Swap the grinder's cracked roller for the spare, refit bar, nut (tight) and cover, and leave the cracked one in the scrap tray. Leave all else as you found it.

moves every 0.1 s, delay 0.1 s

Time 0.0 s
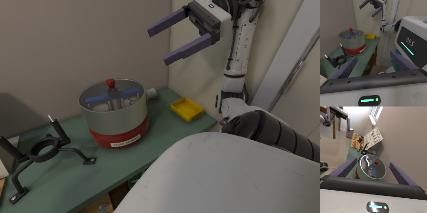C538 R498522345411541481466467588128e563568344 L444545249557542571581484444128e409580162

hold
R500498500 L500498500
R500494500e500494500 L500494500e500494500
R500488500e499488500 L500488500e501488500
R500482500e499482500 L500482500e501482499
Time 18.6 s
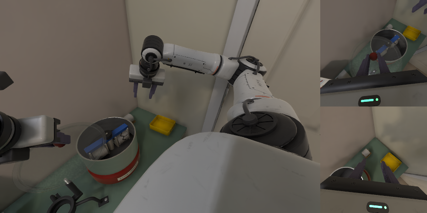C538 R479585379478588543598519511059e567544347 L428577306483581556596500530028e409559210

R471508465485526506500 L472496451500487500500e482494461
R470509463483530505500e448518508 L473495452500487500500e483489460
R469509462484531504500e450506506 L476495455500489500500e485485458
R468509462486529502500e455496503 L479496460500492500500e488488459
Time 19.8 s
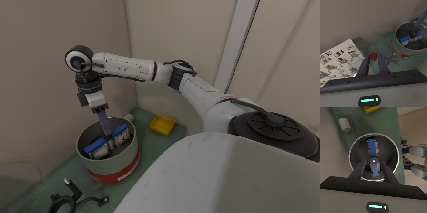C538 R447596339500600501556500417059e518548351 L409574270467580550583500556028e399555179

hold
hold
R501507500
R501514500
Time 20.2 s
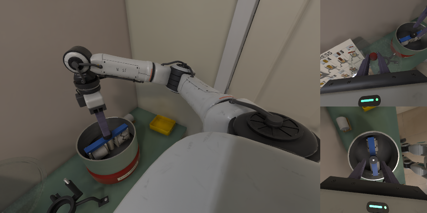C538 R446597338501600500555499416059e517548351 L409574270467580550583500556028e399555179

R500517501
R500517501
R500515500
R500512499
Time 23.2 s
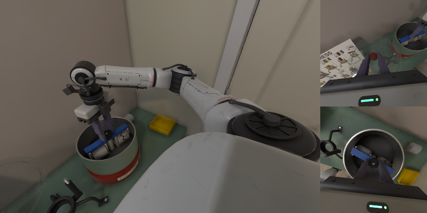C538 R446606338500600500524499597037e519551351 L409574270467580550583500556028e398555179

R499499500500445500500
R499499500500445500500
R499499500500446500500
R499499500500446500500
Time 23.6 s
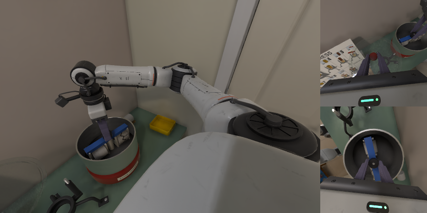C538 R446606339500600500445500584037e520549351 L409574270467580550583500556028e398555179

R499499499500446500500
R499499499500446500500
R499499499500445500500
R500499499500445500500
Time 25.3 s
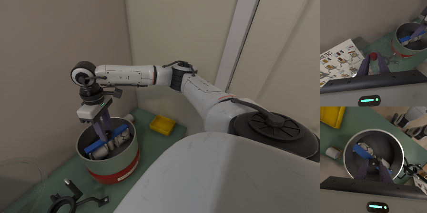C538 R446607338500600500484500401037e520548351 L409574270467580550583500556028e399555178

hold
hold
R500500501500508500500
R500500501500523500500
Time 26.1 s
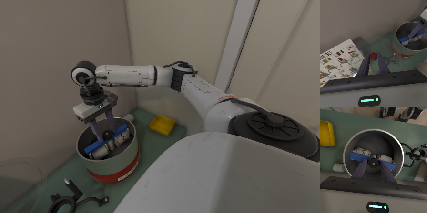C538 R446607338500600500437500422050e520548351 L409574270467580550583500556028e399555178

R500500500500555500500
R500500500500555500500e502498501
R500500500499556500500
R500499500499556500500
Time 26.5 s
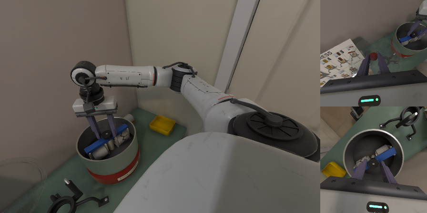C538 R446606338500600500400500493050e520548351 L409574270467580550583500556028e399555179

R500499500500555500500
R500500500500555500500
R500501500500555500500
R500501500500555500500
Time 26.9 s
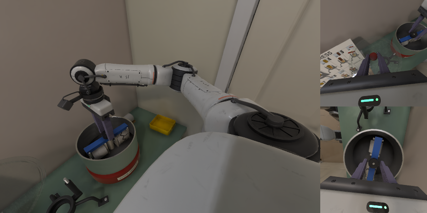C538 R446605338500600500428500570050e520548351 L409573270467580550583500556028e398555179

R500500500500555500500
R500499500500556500500
R500500500500556500500
R500500500500555500500
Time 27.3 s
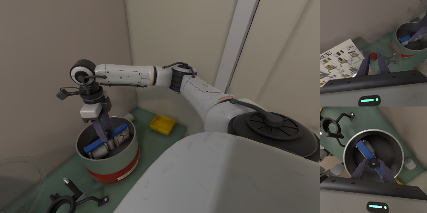C538 R446605339500600500503500600050e520549351 L409573270467580550583500556028e398555179

R500500500500555500500
R500500500500555500500
R500500500500555500500e500499500
R500500500500556500500
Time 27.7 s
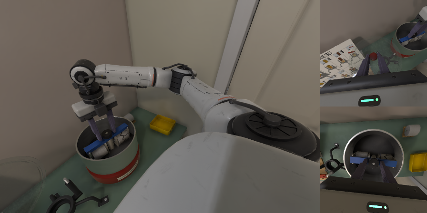C538 R446606339500600500576500565050e519550351 L409573270467580550583500556028e398555179

R500500500500551500500
R500500500500543500500
R500500500500530500500
hold
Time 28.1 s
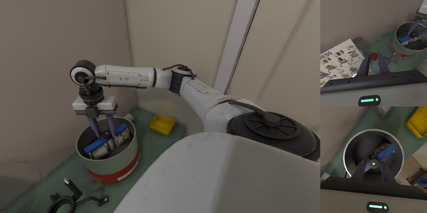C538 R446606339500600500600500495050e519551351 L409573270467580550583500556028e399555179

R501500499500503500500
hold
R500500500
R500500500500499499460
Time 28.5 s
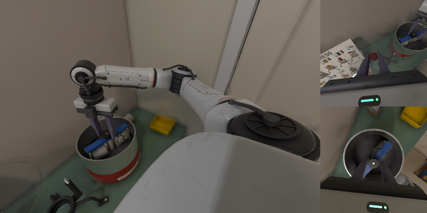C538 R447606338500600500599500483050e519551351 L409573270467580550583500556028e399555179

R500500500500500499460
R500500500500500500460
hold
R500500500500500500460
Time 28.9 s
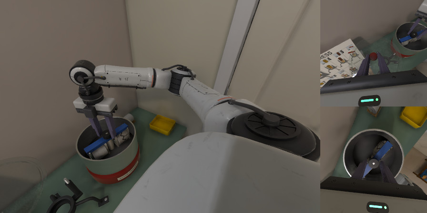C538 R446606338501600500599499483046e519551351 L409573270467580550583500556028e399555179

R500500500500500500490
R500500500500492500490
R500500500500477500490
R500500500500463500500
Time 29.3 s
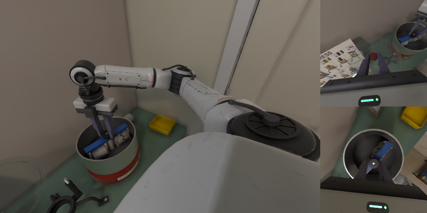C538 R447606338501600500599499488037e519551351 L409573270467580550583500556028e399555179

R500500500500453500500
R500500500500447500500
R500500500500445500500
R499500500500444500500
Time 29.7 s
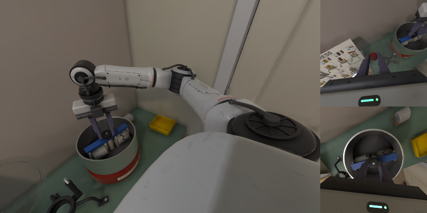C538 R447606338500600500586499552037e519551351 L409573270467580550583500556028e398555179

R499500500500444500500
R499500500500445500500
R499500500500445500500e502494501
R499500500500444500500
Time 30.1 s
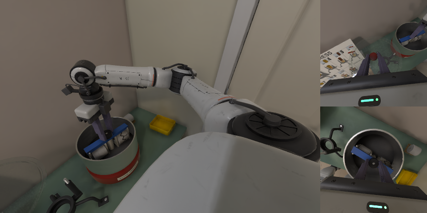C538 R447606338500600500519500598037e519550351 L409573270467580550583500556028e398555179

R499500500500444500500 L500500500
R499500500500445500500
R499500499500445500500
R499500499500445500500
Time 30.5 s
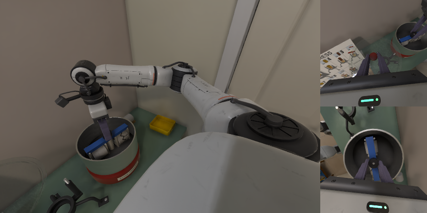C538 R447606339500600500440500580037e520549351 L409574270467580550583500556028e398555179

R499500499500444500500
R499500499500444500500
R499500499500444500500
R500500499500445500500
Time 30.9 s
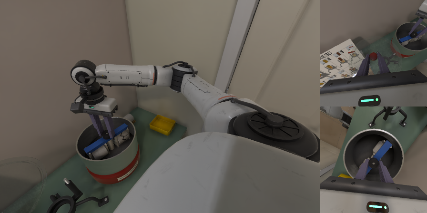C538 R446606339500600500400500509037e520548351 L409574270467580550583500556028e398555179

R500500499500445500500
R500500499500444500500
R500500499500444500500
R500500499500449500500
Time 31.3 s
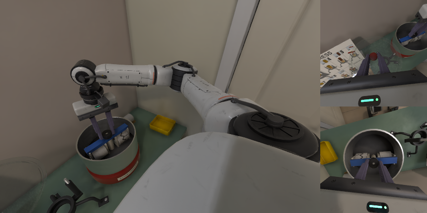C538 R446606339500600500426500433037e520548351 L409574270467580550583500556028e399555179

R500500499500457500500
R500500499500470500500
R500500499500486500500
hold
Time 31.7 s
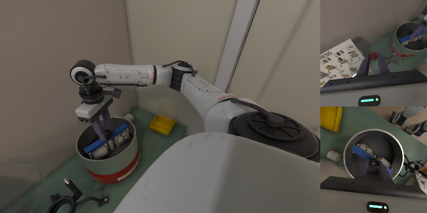C538 R446606338500600500480500402037e520548351 L409574270467580550583500556028e399555179

hold
R500500499500501500513
hold
hold
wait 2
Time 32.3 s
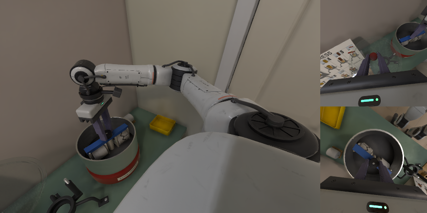C538 R446606338500600500484500401037e520548351 L409574270467580550583500556028e399555179

hold
R500500501500502500500
R500500501500515500500
R500500500500530500500e503496501
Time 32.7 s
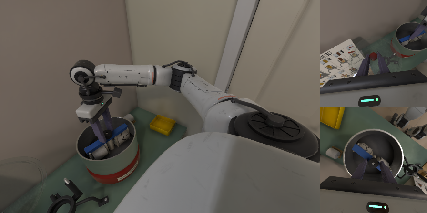C538 R446606338500600500482500402050e520548351 L409574270467580550583500556028e399555179

R500500500500543500500
R500499500500551500500
R500500500500555500500
R501500500500555500500
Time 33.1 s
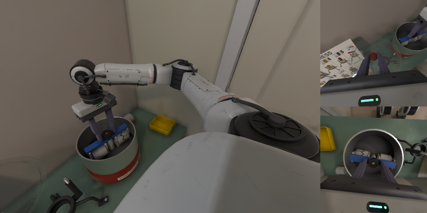C538 R446606338500600500430500429050e520547352 L409573270467580550583500556028e399555179

R500500500500555500500
R500500500500556500500
R500500500500556501500
R500500500500555501500
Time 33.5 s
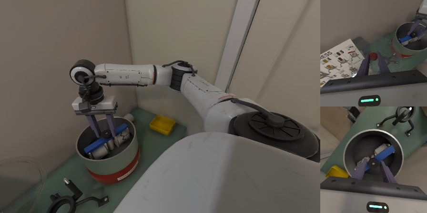C538 R446606338500600500400500504050e520548351 L409573270467580550583500556028e399555179

R500500500499555500500
R500500500499555500500
R500500500500555500500
R500500500500555500500
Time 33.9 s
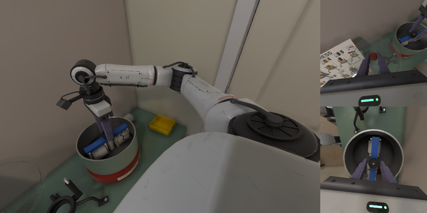C538 R446606338500600500436500577050e520549351 L409573270467580550583500556028e399555179

R500500500500555500500
R500500500500556500500e500499500
R500500500500556500500
R500500500500555500500
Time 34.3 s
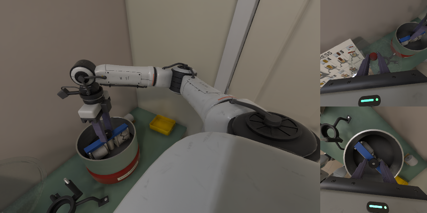C538 R446606338500600500514500599050e520550351 L409573270467580550583500556028e399555179

R501500500500555500500
R500500500500555500500
R500500500500555500500
R500500500500554500500
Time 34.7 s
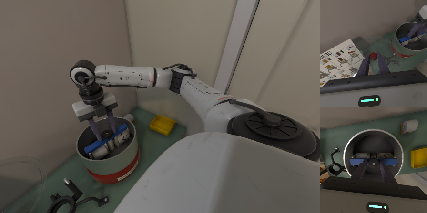C538 R446606338500600500582500557050e519550351 L409574270467580550583500556028e399555179

R500500500500547500500
R500500500500538500500
R500500500500522500500
hold
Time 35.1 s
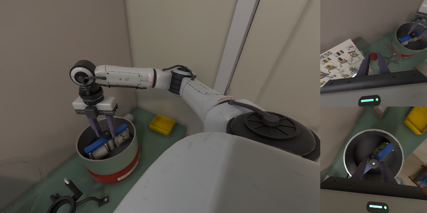C538 R446606339500600500599500490050e519552351 L409574270467580550583500556028e399555179

hold
R500500500500500500460
R500500500500500500460
R500500500500500500460
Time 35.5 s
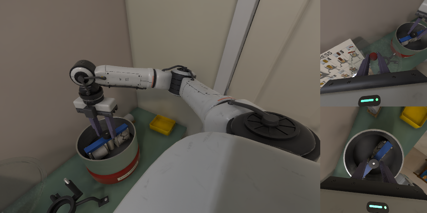C538 R446606339500600500599500483050e519552351 L409574270467580550583500556028e399555179

R500500500500499500460
R500500500500499500490
R500500500500500500490
R500500500500498500490
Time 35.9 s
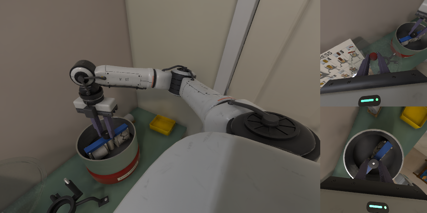C538 R447606339500600500599500484037e519552351 L409574270467580550583500556028e399555179

R500500500500485500500
R500500500500470500500
R500500500500457500500e501495501
R500499500500449500500
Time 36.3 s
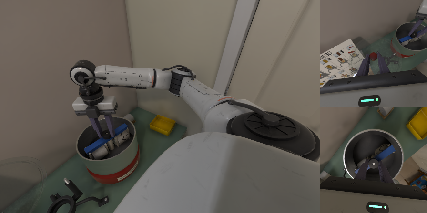C538 R446606339500600500599500514037e519552351 L409574270467580550583500556028e399555179

R500499500500446500500
R500499500500445500500
R500499500500444500500
R500499500500444500500
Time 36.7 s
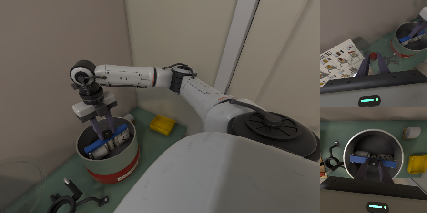C538 R447606338500600500557500582037e520550351 L409574270467580550583500556028e399555179

R500499500500445500500
R500499500500445500500
R500499500500445500500
R499499500500445500500
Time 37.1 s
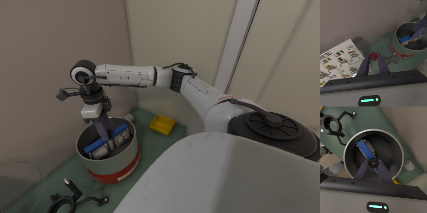C538 R447606338500600500478500598037e520550351 L409574270467580550583500556028e399555179

R499499500500444500500
R500499500500444500500
R500499500500445500500
R500499500500445501500e502495501
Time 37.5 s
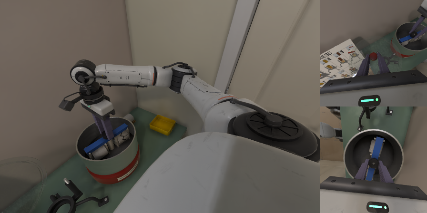C538 R447606339500600500413500549037e520549351 L409574270467580550583500556028e399555179

R500499499500444501500
R500499499500444500500
R499499499500445500500
R500499499500445501500
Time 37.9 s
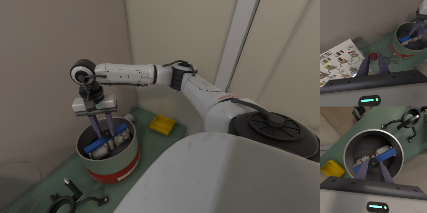C538 R447606338500600500405500468037e520548351 L409573270467580550583500556028e399555179

R500499499500444501500
R500499499500445500500
R500499499500453500500
R500499499500463501500
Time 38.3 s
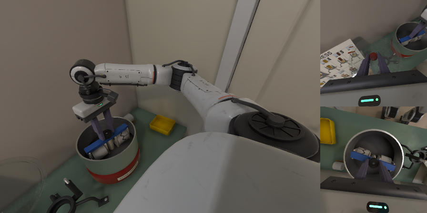C538 R447605338500600500458500409037e520547351 L409573270467580550583500556028e399555179

R500500499500478500500
hold
hold
hold
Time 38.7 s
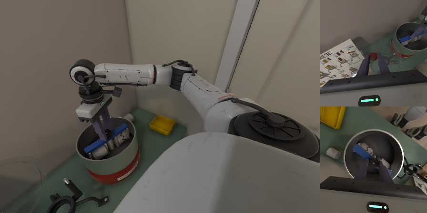C538 R446605338500600500484500401037e520547351 L409573270467580550583500556028e399555179

R500500500500500500513
hold
hold
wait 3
R500500500500508500500
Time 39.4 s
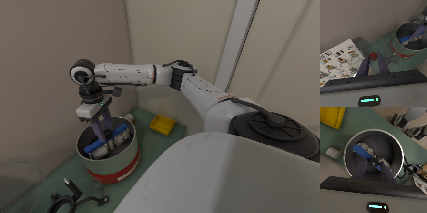C538 R446605338500600500484500401050e520547351 L409573270467580550583500556028e399555179

R500500500500523500500
R500500500500537500500
R500500500500547500500e501499500
R500500500500553500500
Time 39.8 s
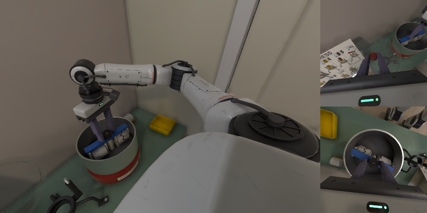C538 R446605338500600500454500411050e520548351 L409573270467580550583500556028e399555179

R500500500500555500500
R500500500500556500500
R500500500500556501500
R500500500500555501500
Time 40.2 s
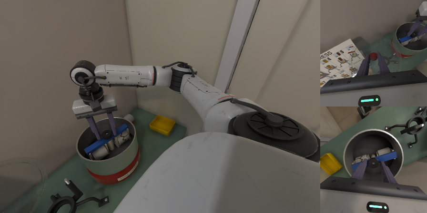C538 R446606339500600500404500473050e520549351 L409574270467580550583500556028e399555178

R501500500500555500500e502497501
R500500500499555500500
R500499500500555500500
R500499500500556500500
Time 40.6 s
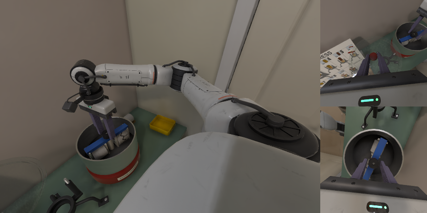C538 R446605339500600500415500553050e520548352 L409574270467580550583500556028e399555179

R500500499500556500500
R500501500500555500500
R500500500500555500500
R500500500500555500500
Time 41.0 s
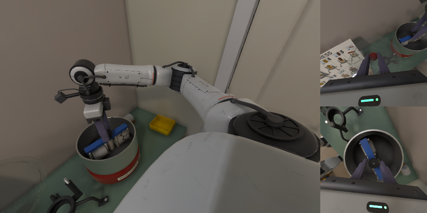C538 R446605338500600500483500598050e519549351 L409573270467580550583500556028e399555179

R500500500500555500500
R500500500500555500500
R500500500500556500500
R500500500500556500500
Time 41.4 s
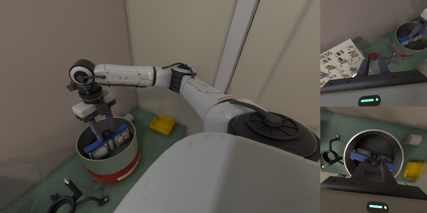C538 R446605338501600500561500579050e519550351 L409573270467580550583500556028e399555179

R500500500500555500500
R500500500500550500500
R501500500500543500500
R501500500500530500500
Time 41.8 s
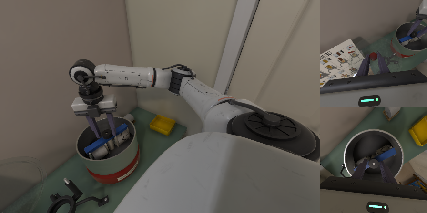C538 R446605339500600500599500511050e519551351 L409573270467580550583500556028e399555179

R500500500500514500500
hold
hold
hold
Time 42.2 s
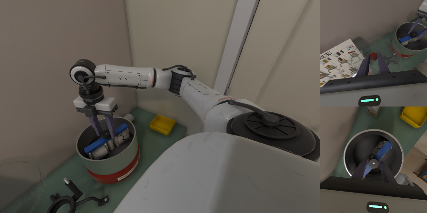C538 R446605339500600500599500483050e519551351 L409573270467580550583500556028e399555179

R500500500500499500460
R500500500500500500460
R500500500500500500460
hold
R500500500500500500460
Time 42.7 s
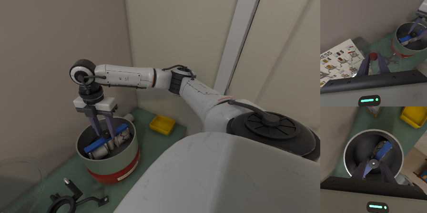C538 R446605339500600500599500483042e519551351 L409573270467580550583500556028e399555179

R500500500500500500490
R500500500500492500490
R500500500500477500490e501494501
R500500500500464500500
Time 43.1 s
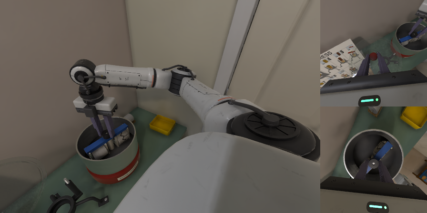C538 R447605339500600500599500488037e519551351 L409573270467580550583500556028e399555179

R500500500500455500500
R500500500500450500500
R500500500500448500500
R500500500500448500500
